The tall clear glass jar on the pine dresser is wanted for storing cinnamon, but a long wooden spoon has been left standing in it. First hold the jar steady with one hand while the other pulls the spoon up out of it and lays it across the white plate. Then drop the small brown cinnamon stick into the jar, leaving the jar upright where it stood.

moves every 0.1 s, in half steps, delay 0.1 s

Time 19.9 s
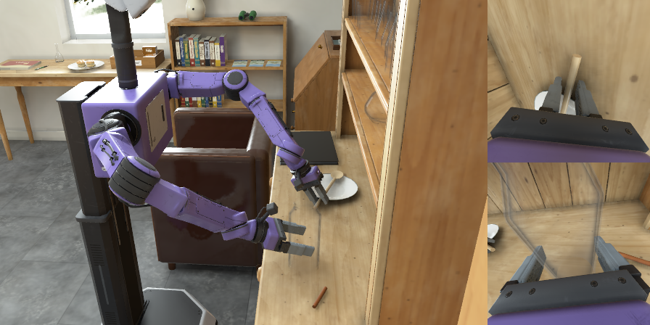C526 R541697514594534510511500401089e437623475 L564713589550586490423550539028e493624654

R476490498 L461432514e496428532
R450482497 L451418521500500500505
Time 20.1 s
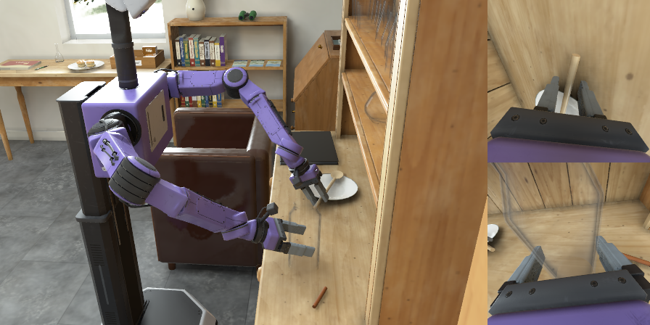C526 R541697514594534510511500401094e437623475 L562710589550586490423550539037e493621655

R421470490 L442412535
R403464486498500501490 L436414544500500500506
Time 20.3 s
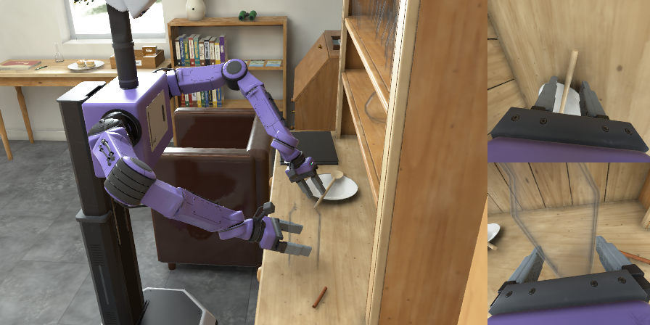C526 R538696514594534510511500401094e433622473 L558703591551586489423550539042e492613659

R400466474498494504500 L437420553
R409474467498486507472 L442426552
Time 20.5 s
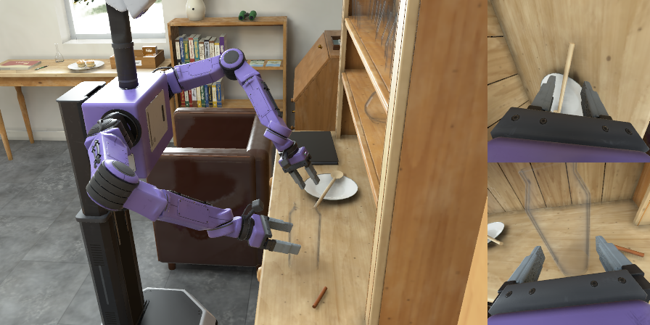C526 R529693512593534510510500401092e422623470 L552695595551585489423551539048e490605665

R439486463499482508500 L456444542
R469496464499480508500 L470464527
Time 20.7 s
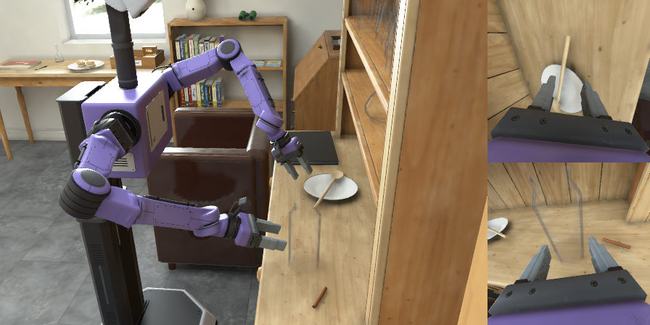C526 R521690509592537512513499401064e406628468 L547688600551585489423551539048e488599671

R488502459497480510500 L481478519
R496504461496482508500 L489484515501500502503
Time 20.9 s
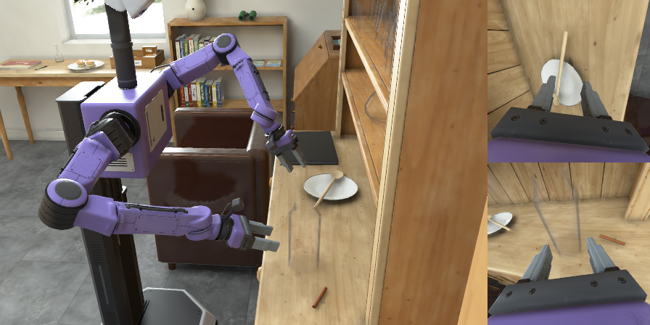C526 R517689506590539517519499402064e396633469 L543683602551585489423551539048e485595675

R498500474496488505500 L493488510
R499498488
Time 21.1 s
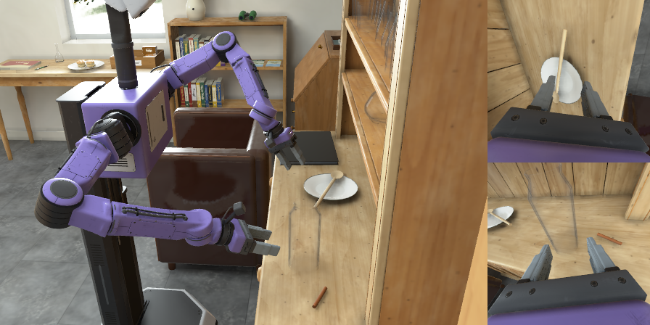C526 R516690502588542522525498403064e394632469 L542682604551586489423551539051e484594677

Re508488497
hold
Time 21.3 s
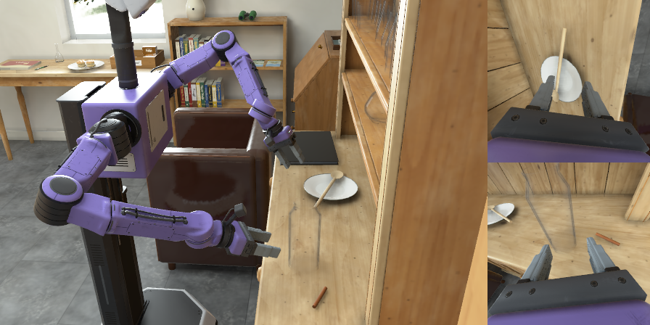C526 R516690501587543524528498404064e395630469 L542681604551586489423550539051e484593677

hold
Re506490498 Le499500498
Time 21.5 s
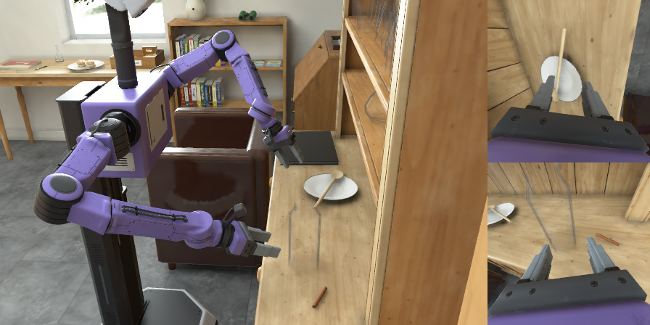C526 R516690501587543524528498404064e395629469 L542681604551586490423550539051e484593677

hold
Re506488498 Le499502498
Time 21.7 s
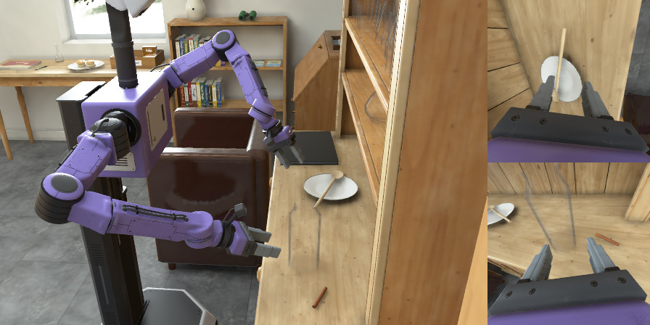C526 R516690501587543524528498404064e395629469 L542681604551586490423550539051e484593677

R502498499500498500484
R508504477499488506500
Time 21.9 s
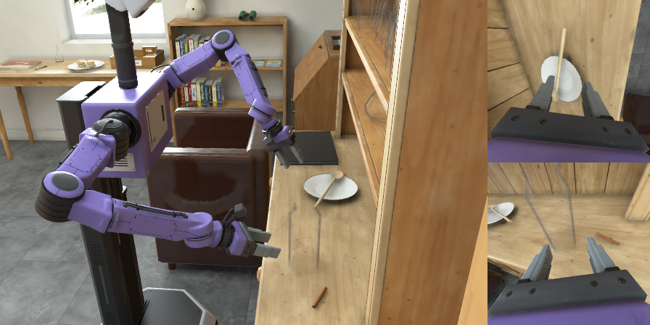C526 R516690501587543524528498404064e396628469 L542681604551586490423550539051e484593677

R517506445495476511500
R535510422493468518500
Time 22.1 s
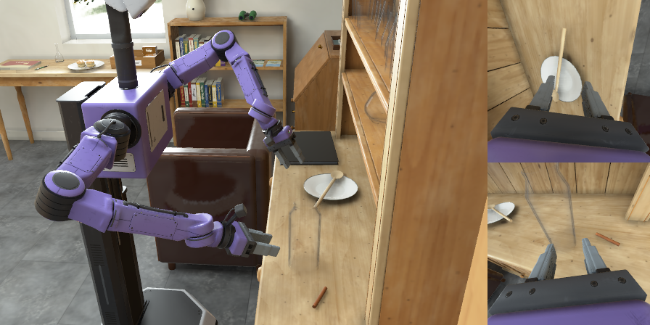C526 R517690500586544526530498405048e397627468 L542681604551586490423550539051e484593677

R554510414493466520500 L500500500
R571510414493468518500
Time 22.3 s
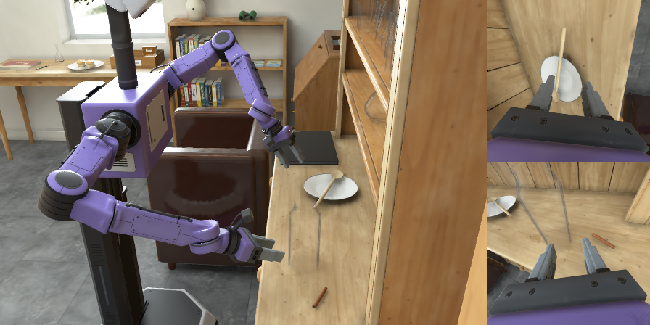C526 R519691494581548533539497408048e399627468 L542681604551586490423550539051e484593677

R582510418495470516500e614526506
R584522432493474515500
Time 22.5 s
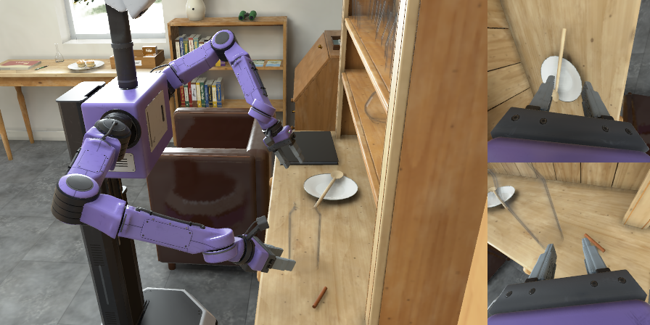C526 R525692485574554540549498413048e407630468 L542681604551586490423550539051e484593677

R584536442492476513500
R563552464494484509500
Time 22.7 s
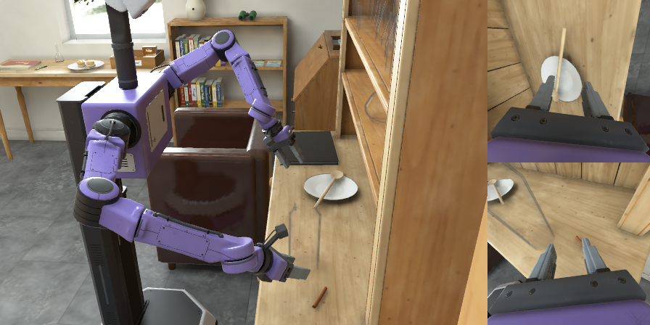C526 R533693479568557546557500418048e419633469 L542681604551586490423550539051e484593677

R542556487496492505500
R519544499
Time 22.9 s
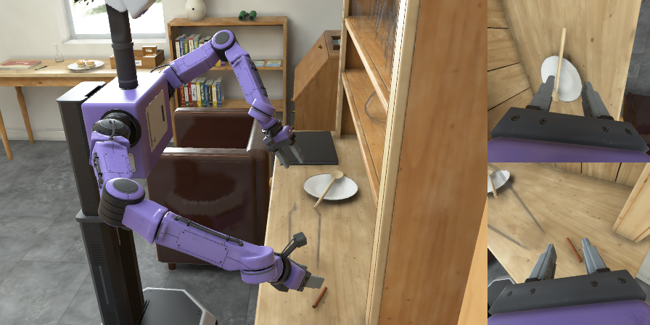C526 R540697475562561550562500422048e431636473 L542681604551586490423550539051e484593677

R506524501497500500500
hold
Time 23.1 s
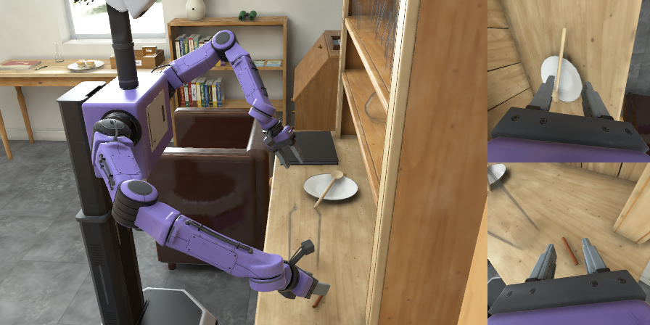C526 R542702475561561550563501422048e435638475 L542681604551586490423550539051e484593677

R500500500
hold
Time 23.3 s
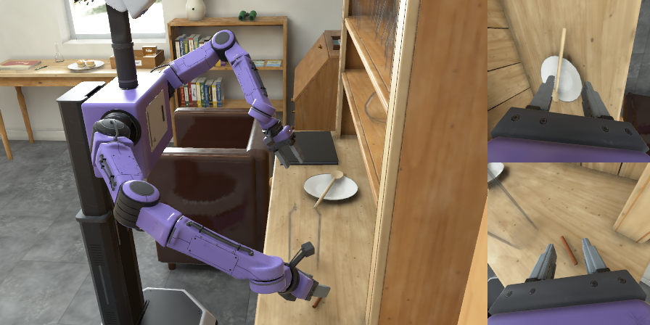C526 R542703475561561550563500422048e436639476 L542681604551586490423550539051e484593677

R501502502500500500496
R502514503
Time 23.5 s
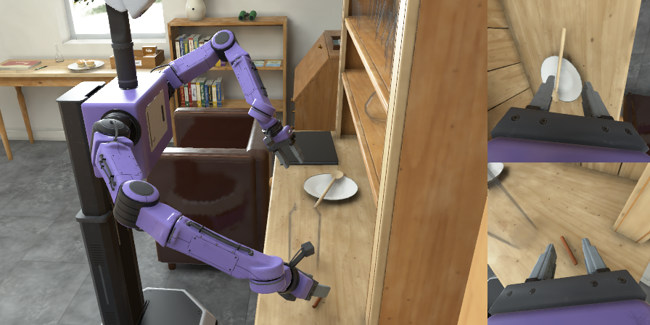C526 R543703475561561550563500422048e436639476 L542681604551586490423550539051e484593677

R505530506500500500493
R506544508
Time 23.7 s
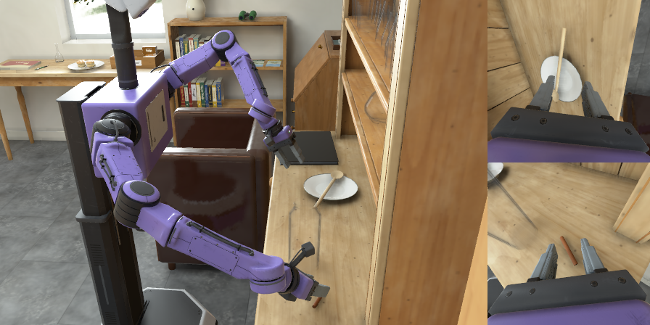C526 R543704475561561550563500422044e436639476 L542681604551586490423550539051e484593677

R509550509
R508544507
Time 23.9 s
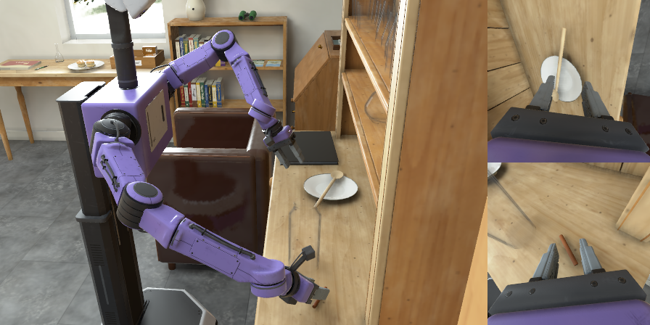C526 R543707476561561550563500422040e438641477 L542681604551586490423550539051e484593677

R505532506
R502518503
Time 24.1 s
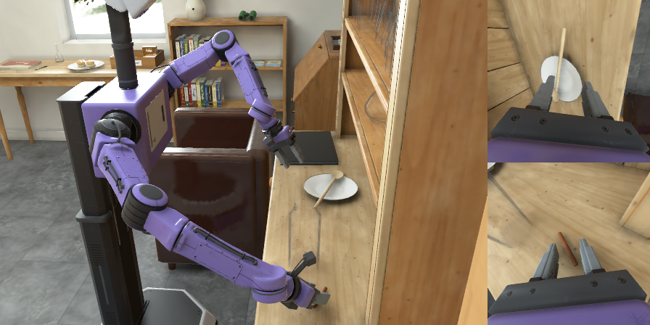C526 R544712476561561550563500422040e440643479 L542681604551586490423550539051e484593677

R501508502500500500497
R500502500500500500497
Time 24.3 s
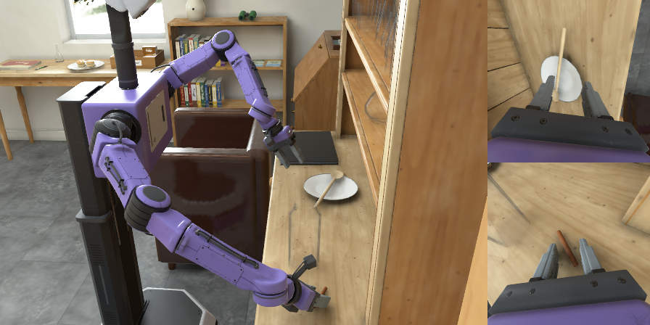C526 R544714477561561550563500422040e441644480 L542681604551586490423550539051e484593677

R500500500500500500463
hold
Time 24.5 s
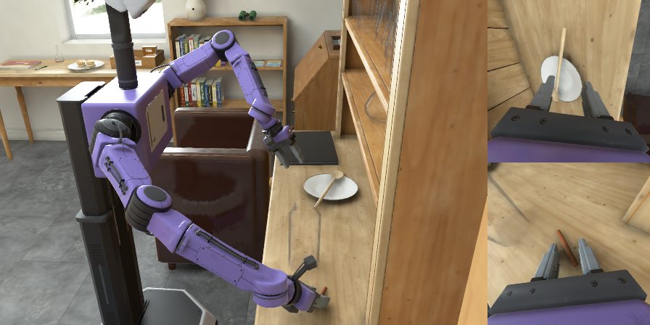C526 R544714477561561550563500422037e441645480 L542681604551586490423550539051e484593677

hold
hold
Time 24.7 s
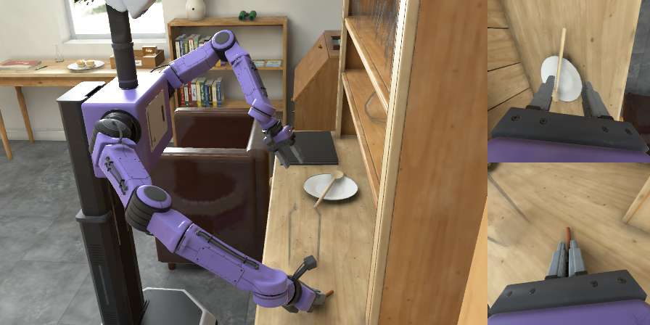C526 R544714477561561550563500422009e441645480 L542681604551586490423550539051e484593677

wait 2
R498472501498500501500
R500444503497498502500
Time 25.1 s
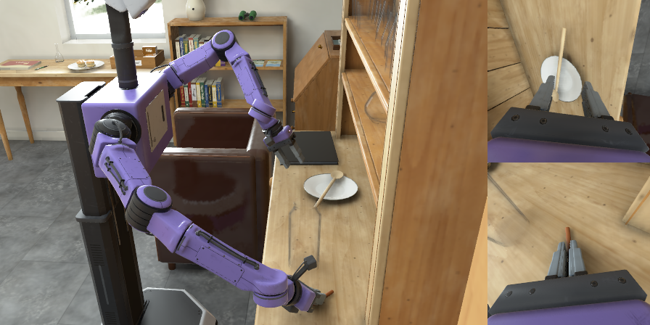C526 R544714477561561550563500422009e441645480 L542681604551586490423550539051e484593677

R497412510490496510500e471446474
R494398519481494519500
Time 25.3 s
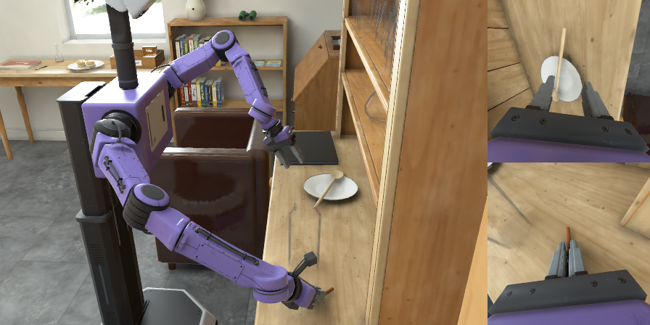C526 R544710477561562549563500422009e439642478 L542681604551586490423550539051e484593677

R493390528474492526500
R491392529472490530500
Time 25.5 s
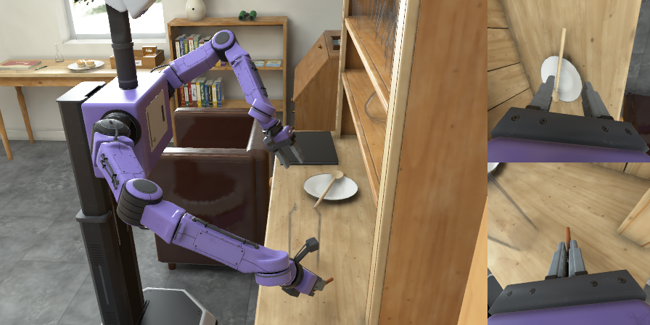C526 R544701478557567547564499423009e437636476 L542681604551586490423550539051e484593677

R490394530469490532500
R490394527468490531500
